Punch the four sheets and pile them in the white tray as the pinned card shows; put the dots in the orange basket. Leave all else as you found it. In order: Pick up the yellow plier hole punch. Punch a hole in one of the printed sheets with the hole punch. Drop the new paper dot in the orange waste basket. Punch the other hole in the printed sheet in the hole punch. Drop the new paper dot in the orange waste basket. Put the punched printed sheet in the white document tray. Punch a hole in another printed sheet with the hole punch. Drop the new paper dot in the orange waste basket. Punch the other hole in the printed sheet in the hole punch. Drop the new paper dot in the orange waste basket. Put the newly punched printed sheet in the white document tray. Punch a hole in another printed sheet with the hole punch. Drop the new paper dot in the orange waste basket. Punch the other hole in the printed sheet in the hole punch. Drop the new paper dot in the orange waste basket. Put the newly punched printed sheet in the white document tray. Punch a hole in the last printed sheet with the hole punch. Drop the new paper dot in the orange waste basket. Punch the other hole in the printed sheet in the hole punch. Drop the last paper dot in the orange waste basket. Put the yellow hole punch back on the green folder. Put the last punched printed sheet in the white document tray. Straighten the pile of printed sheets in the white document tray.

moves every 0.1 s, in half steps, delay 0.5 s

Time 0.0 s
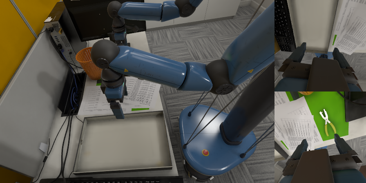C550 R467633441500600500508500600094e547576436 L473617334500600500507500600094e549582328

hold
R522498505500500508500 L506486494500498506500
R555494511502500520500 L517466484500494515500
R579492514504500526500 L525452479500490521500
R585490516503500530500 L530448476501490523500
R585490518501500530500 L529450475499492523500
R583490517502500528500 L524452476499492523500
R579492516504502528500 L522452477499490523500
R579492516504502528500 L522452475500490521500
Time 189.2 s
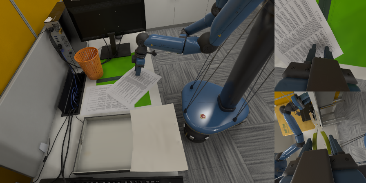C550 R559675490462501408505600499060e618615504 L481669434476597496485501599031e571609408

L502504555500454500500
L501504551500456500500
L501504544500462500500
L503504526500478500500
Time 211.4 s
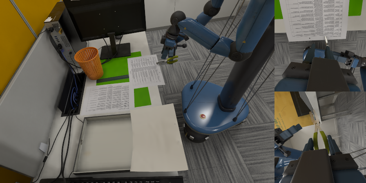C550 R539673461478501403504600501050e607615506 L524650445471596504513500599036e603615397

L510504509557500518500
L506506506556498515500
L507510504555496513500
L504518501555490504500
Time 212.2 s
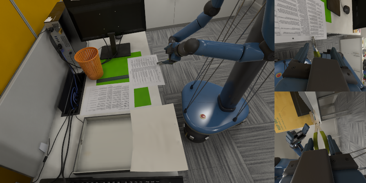C550 R540673461478501403504600501050e607615506 L528654448453562564521438576076e631610389

L492538493551478484500
L483532501543476488500
L471522512531476493500
L463514518518480497500
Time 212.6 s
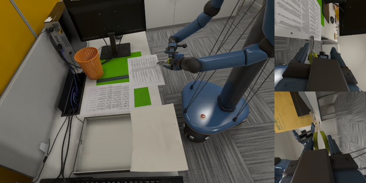C550 R540673460478501403504600501050e607615506 L528660448445532577513412546076e633610393

L460506521508484500500
L461502526503484503500
L463500526501484502500
L476500518500490500500
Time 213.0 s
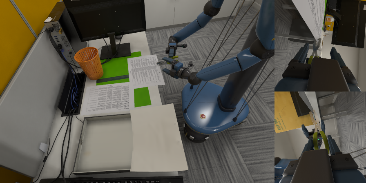C550 R540673460478501403504600501050e607615506 L524669448432507573498400508076e622613392

hold
hold
hold
hold
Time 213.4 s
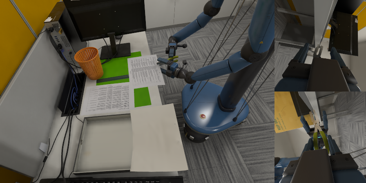C550 R540673460478501403504600501050e607615506 L516671452424502565498400502076e615614392

R500500500500500500492
hold
hold
R500498500
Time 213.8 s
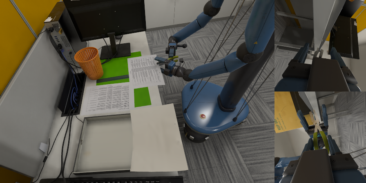C550 R540673461478501403504600501050e607615506 L513671454421502562498400502076e612615393

hold
hold
R500500500498500499492
hold
hold
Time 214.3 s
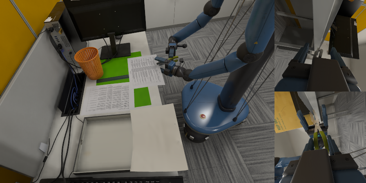C550 R540673461478501403504600501048e607615506 L513671454421502562498400501076e612615393

hold
hold
hold
hold
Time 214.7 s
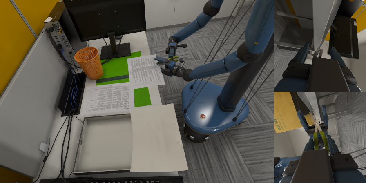C550 R540673461478501403504600500047e607615506 L513671454421502562498400501076e612615393

R500498500500500500512 L511500491500504500500
L524498484499508498500
L529498482499510498500
L527496481498512499500
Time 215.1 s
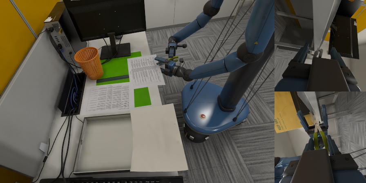C550 R540673461478501403504600500047e606615506 L513671454421502562498400501076e612615393

L527498481498512499500
R500500500 L527498481499510498500
L529498482499510498500
L526498483500510500500
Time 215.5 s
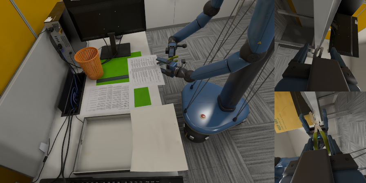C550 R540673461478501403504600500059e607615506 L517671452424503565497400502076e615614392

L516498490500506500500
hold
hold
L500500500
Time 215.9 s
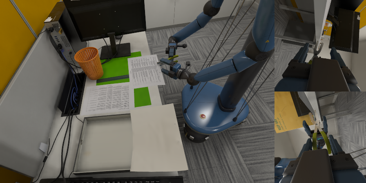C550 R540673461478501403504600500060e607615506 L523670448430505571496400504076e621613392

L500500500500500500460
L500500500500500500460
L500500500500500500460
hold
L500498500500500500460
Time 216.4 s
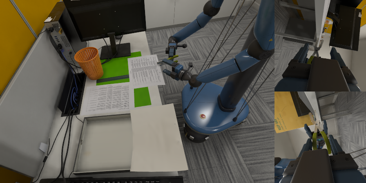C550 R540673461478501403504600500060e607615506 L526670446433506574496400504076e624613394

L500498500500500500460
L500500500500500500460
L500500500500500500464
hold
hold
